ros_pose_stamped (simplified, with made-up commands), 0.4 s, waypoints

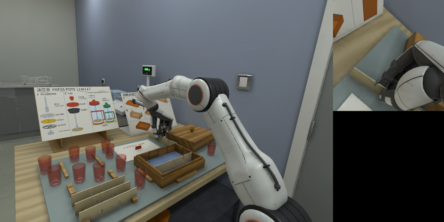R 739 -228 899, 0 0 -100, 11 -99 0, 0, tips 22 55 177, 34 77 178, 9 77 178, -14 57 93, -31 55 84. Base. Camera 4 405 1278, 71 -66 -23, -67 -74 6
pose: {position: {x: 0.7388, y: -0.2279, z: 0.8985}, orientation: {x: 0.999, y: 0.054, z: -0.002, w: 0.000}}
gripper: {position: 0.0003}
thumb: {thumb_x: 0.0215, thumb_y: 0.0554, thumb_z: 0.1772}
index: {index_x: 0.0338, index_y: 0.0772, index_z: 0.1783}
middle: {middle_x: 0.0088, middle_y: 0.0768, middle_z: 0.1782}
ring: {ring_x: -0.0137, ring_y: 0.0569, ring_z: 0.0933}
little: {little_x: -0.0305, little_y: 0.0555, little_z: 0.0844}
base: {forward: 0.0000, left: 0.0000, turn_left: 0.000}

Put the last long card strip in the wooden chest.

pose: {position: {x: 0.7355, y: -0.2258, z: 0.9377}, orientation: {x: 0.999, y: 0.054, z: -0.002, w: 0.000}}
gripper: {position: 0.0000}
thumb: {thumb_x: 0.0235, thumb_y: 0.0760, thumb_z: 0.1699}
index: {index_x: 0.0316, index_y: 0.0693, index_z: 0.1752}
middle: {middle_x: 0.0078, middle_y: 0.0678, middle_z: 0.1740}
ring: {ring_x: -0.0137, ring_y: 0.0569, ring_z: 0.0868}
little: {little_x: -0.0290, little_y: 0.0571, little_z: 0.0785}
base: {forward: 0.0000, left: -0.0002, turn_left: 0.000}
